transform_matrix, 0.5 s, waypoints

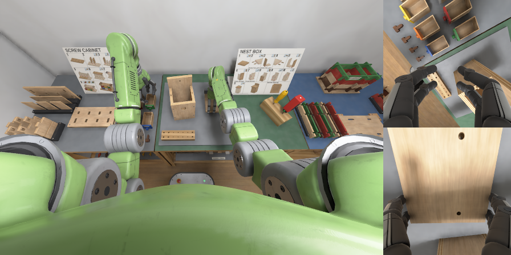R 637 -132 40, 1 0 -100, -100 0 -1, 126, tips 18 -83 141, 18 82 141, -18 82 141, -18 -83 141. L 523 230 257, 0 -1 -100, 87 -50 0, 39, tips 18 28 146, 18 -28 146, -18 -28 147, -18 28 147. Base. Head 0 65. Camera 97 0 787, 42 0 -91, 0 -100 0
right matrix: 0.002 -1.000 0.013 0.637 -1.000 -0.002 0.000 -0.132 0.000 -0.013 -1.000 0.040; gripper: 0.126; thumb: 0.018 -0.083 0.141; index: 0.018 0.082 0.141; middle: -0.018 0.082 0.141; ring: -0.018 -0.083 0.141
left matrix: 0.497 0.868 0.000 0.523 0.868 -0.497 -0.007 0.230 -0.006 0.003 -1.000 0.257; gripper: 0.039; thumb: 0.018 0.028 0.146; index: 0.018 -0.028 0.146; middle: -0.018 -0.028 0.147; ring: -0.018 0.028 0.147
base: 0.000 0.000 0.000
head: -0.001 1.135

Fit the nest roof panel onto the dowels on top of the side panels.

right matrix: -0.096 -0.951 0.295 0.595 -0.995 0.085 -0.050 -0.136 0.022 -0.298 -0.954 0.100; thumb: 0.018 -0.052 0.150; index: 0.018 0.033 0.150; middle: -0.018 0.035 0.150; ring: -0.018 -0.035 0.150
left matrix: 0.489 0.872 -0.001 0.523 0.872 -0.489 -0.008 0.218 -0.007 0.003 -1.000 0.260; gripper: 0.040; index: 0.018 -0.027 0.146
base: 0.000 0.000 0.001
